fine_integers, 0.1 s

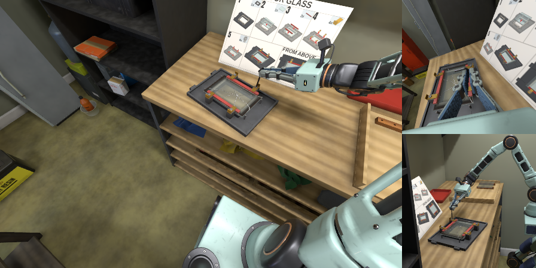R 534 223 1006, 20 89 -42, 98 -22 1, 5. Base. Head 30 58. Camera -21 170 1393, 46 27 -85, 51 -86 0
53379,22300,100612,-17114,-13767,-11068,484,0,0,0,5298,10136

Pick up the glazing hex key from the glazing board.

53630,22234,100512,-17142,-13783,-11059,0,1,-13,-1,5303,10138
